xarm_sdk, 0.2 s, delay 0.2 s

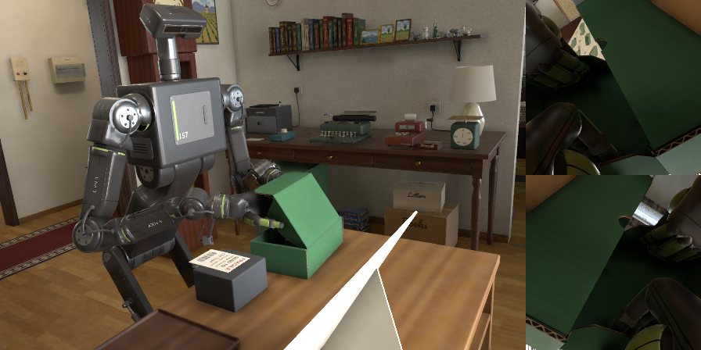R 489 -119 120, 98 -6 -18, 7 100 1, 0, tips 14 34 123, 19 48 125, 5 47 124, -12 47 122, -27 49 109. L 471 54 121, 96 24 -17, -25 97 -1, 0, tips 12 -30 124, 21 -44 123, 4 -44 124, -12 -45 120, -25 -47 108. Base. Camera 1059 -903 490, -60 76 -25, 79 60 -7
right.set_servo_cartesian([488.8, -119.0, 120.2, 177.3, 79.9, 173.6])
right.set_gripper_position(0)
right.move_thumb(13.8, 33.7, 123.5)
right.move_index(19.1, 48.1, 124.6)
right.move_middle(4.5, 46.7, 124.1)
right.move_ring(-12.1, 47.4, 121.6)
right.move_little(-27.3, 49.0, 109.2)
left.set_servo_cartesian([471.1, 54.2, 121.4, -176.0, 80.4, -161.6])
left.set_gripper_position(0)
left.move_thumb(12.4, -29.7, 123.8)
left.move_index(21.4, -43.8, 123.4)
left.move_middle(4.1, -43.5, 123.8)
left.move_ring(-12.0, -45.4, 120.2)
left.move_little(-25.2, -47.1, 108.4)
base.move(0.0, 0.0, 0.0)

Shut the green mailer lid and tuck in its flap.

right.set_servo_cartesian([483.8, -117.8, 109.6, 178.1, 79.1, 174.6])
right.move_thumb(18.5, 48.7, 118.5)
right.move_index(19.7, 38.2, 120.6)
right.move_middle(4.7, 45.2, 122.9)
right.move_ring(-12.0, 47.2, 121.5)
right.move_little(-28.6, 49.4, 109.0)
left.set_servo_cartesian([467.3, 52.1, 111.0, -176.4, 79.9, -162.0])
left.set_gripper_position(1)
left.move_thumb(19.4, -47.7, 118.8)
left.move_index(19.9, -37.5, 120.6)
left.move_middle(4.2, -42.7, 123.4)
left.move_ring(-13.0, -48.5, 122.2)
left.move_little(-30.8, -50.0, 109.9)
base.move(-0.1, 0.0, 0.0)
